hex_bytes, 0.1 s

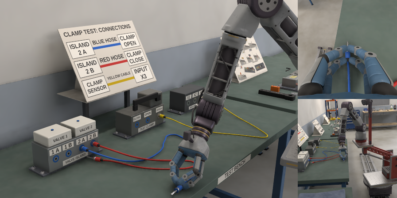R 101 593 1029, -40 71 -58, -83 -1 56, 0, tips 18 -6 146, 18 6 146, -18 11 146, -18 -9 146. Base. Camera 620, 0 31 95, 100 -1 0

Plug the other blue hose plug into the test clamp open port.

800800800800800800FFF8008A177080073C71480073D70C8008C170E800800800
